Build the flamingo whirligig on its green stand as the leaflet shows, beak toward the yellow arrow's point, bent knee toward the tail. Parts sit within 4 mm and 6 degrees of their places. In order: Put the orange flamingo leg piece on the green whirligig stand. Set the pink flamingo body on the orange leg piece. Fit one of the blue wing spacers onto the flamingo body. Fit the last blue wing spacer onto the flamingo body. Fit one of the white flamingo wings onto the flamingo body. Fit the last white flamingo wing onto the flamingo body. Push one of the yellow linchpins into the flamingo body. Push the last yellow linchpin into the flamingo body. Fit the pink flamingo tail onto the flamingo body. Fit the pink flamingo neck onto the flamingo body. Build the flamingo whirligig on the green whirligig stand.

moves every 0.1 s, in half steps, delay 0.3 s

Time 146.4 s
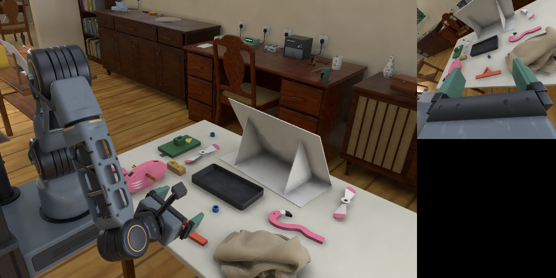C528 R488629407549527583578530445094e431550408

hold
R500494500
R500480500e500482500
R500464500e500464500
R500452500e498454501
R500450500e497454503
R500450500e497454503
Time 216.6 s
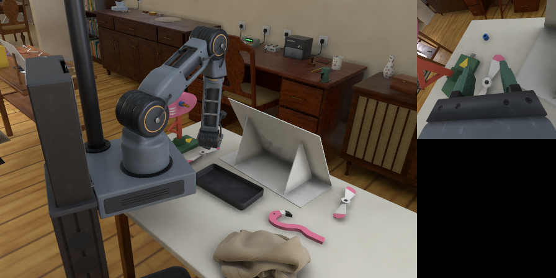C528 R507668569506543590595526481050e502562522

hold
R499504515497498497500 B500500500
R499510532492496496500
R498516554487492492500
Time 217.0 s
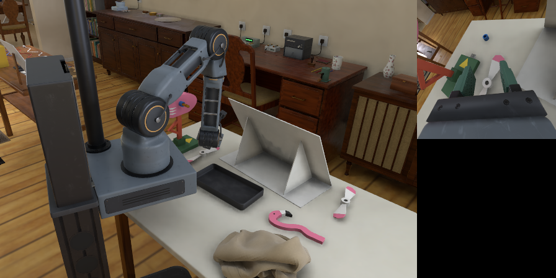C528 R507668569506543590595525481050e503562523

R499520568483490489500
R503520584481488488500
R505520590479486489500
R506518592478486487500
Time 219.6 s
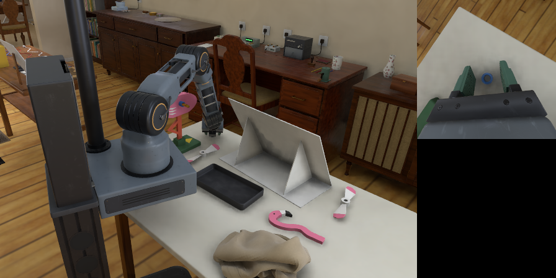C528 R509687619503570572600500496050e489581541

R500500500500500500460
R500500500500500500460
R500500500500500500460
hold
R502500499500500500460
R501500497500500500462
hold
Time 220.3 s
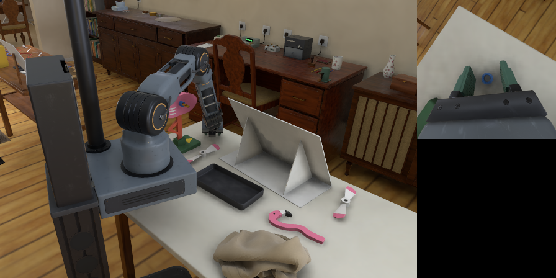C528 R509687619503570572600500496047e488581541

R500498500
hold
R500486500
R500472500
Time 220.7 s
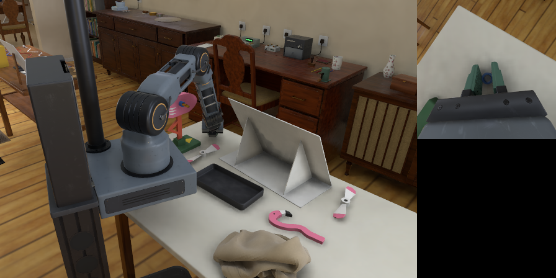C528 R509687618503570572600500496021e489581541

R500456500
R500450500
R500460500
R500476500
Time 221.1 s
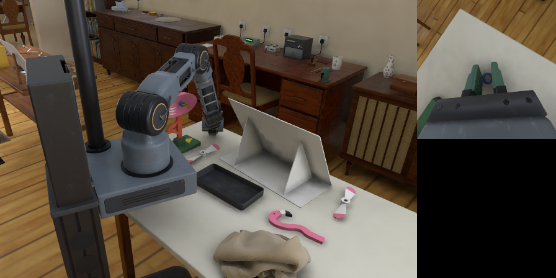C528 R509684618503569572600500495021e488579541

R500490500
hold
hold
hold
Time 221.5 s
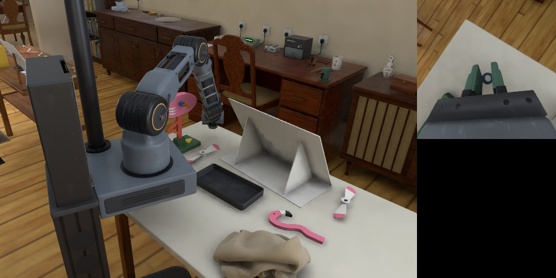C528 R509676618503570572600500495021e487572539

R508484505498500494500
R517466513496502489500
R525444521491504480500
R525430527486504473500
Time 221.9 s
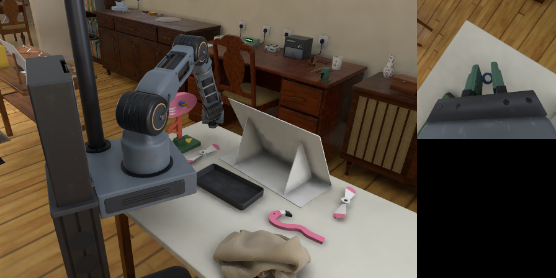C528 R509676619503570572600500496021e487572538

R513418536482504468500
R493418539480506467500
R471428536478506468500
R452438532476506468500
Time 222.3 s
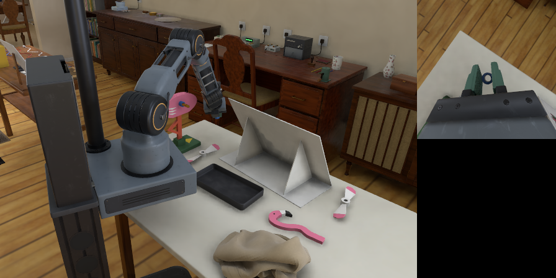C528 R514663623516573566599484494021e485566537

R438450522474506469500
R428460511472504470500
R427470497473506472500
R429476485473506472500
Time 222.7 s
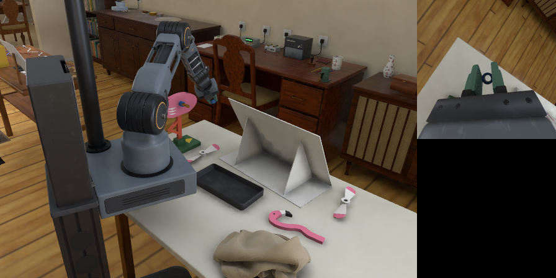C528 R507649630536578552592461495021e474561538

R430480477473506472500
R428482471473506472500
R424484466473506472500
R421484463472506470500
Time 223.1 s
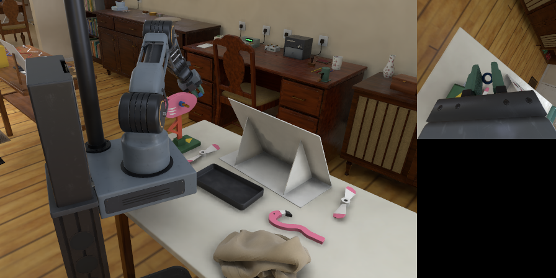C528 R491643629553577535582443501021e462560540

R415482459474506469500
R413484453476504468500
R413484448476504468500
R419486446476504468500
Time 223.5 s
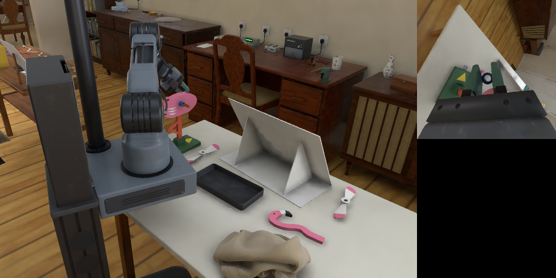C528 R475639622570570517569428511021e450562540

R433488444476504468500
R452492443476506468500
R473496448479506471500
R489500459482506479500
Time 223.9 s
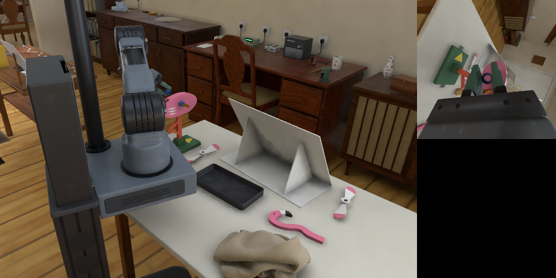C528 R457636612584554505552418523021e438565540

R499500473488504485500
R503500486493502492500
hold
R501500497
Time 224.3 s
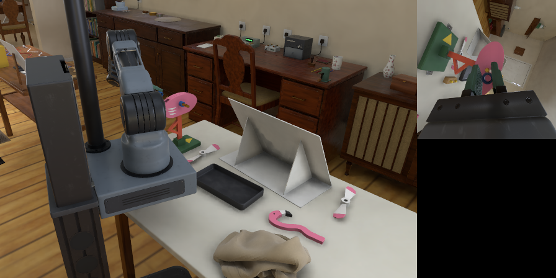C528 R452635602592538495538414533021e431568539

hold
R500500500
hold
hold
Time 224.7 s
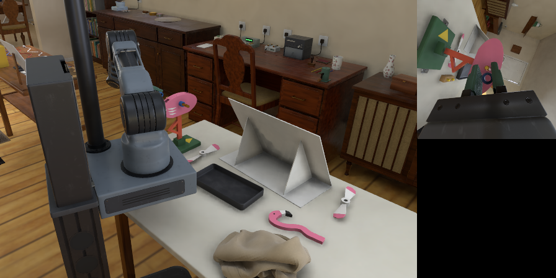C528 R452635601593536494536413535021e431568539

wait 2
R503502503
R506504504
R508506505
R508506505502498499500
R508506505
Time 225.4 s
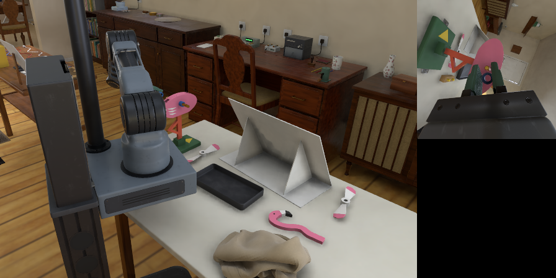C528 R452635601593536494536413535021e431569539

R508508505
R509508507
R508506505501500502500
R508506505
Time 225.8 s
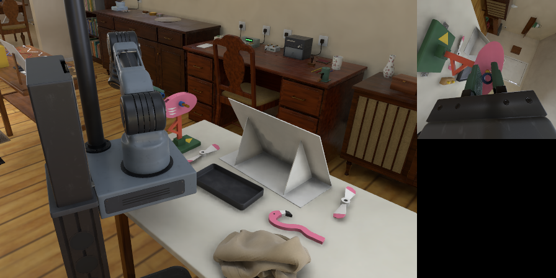C528 R454637602593536495535413534021e431570540

R507504502
R508502497
R510500492
R509500490
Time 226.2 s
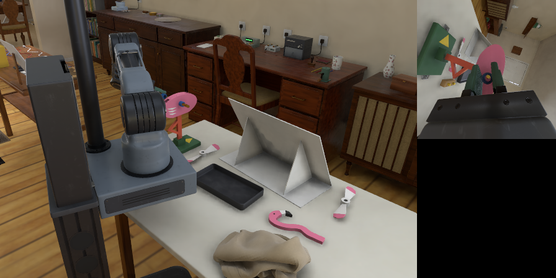C528 R455638603593536495536413534021e432571541

R509500490
R507500491
R508498493
R510500492
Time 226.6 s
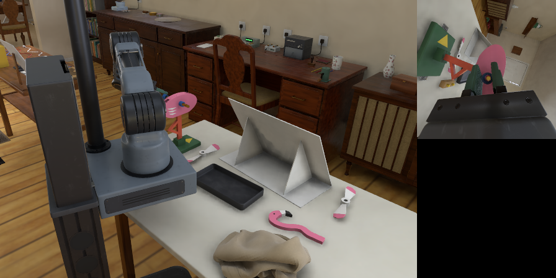C528 R457638602593536495536413534021e433570541

R509500490
R509500490
R507498491
R508500493
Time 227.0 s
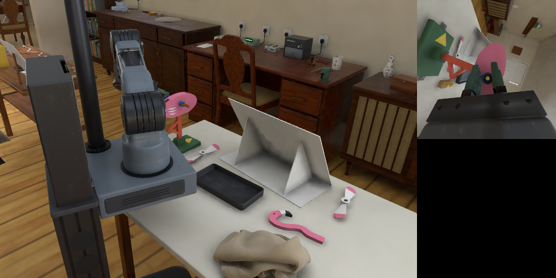C528 R459638601593536495536413534021e434568540

R507500491
R509500490
R509500490
R510500492
